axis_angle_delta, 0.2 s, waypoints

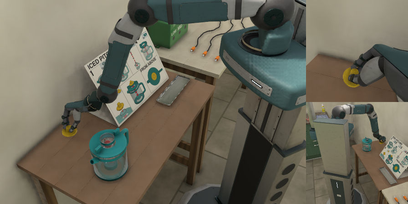R 608 -345 95, 46 15 -88, 41 -91 6, 14, tips 15 30 124, 22 58 126, 4 59 125. Base. Camera 679 581 974, -32 -68 -65, -90 43 0

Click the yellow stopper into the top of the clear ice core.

position: -1.8 3.5 3.8; rotation: 0.29 0.24 0.93 1.6; gripper: 0.0; thumb: 0.3 2.0 -0.7; index: -0.1 -1.4 -0.5; middle: 0.0 -0.7 -0.3
base: 0.0 0.0 0.0
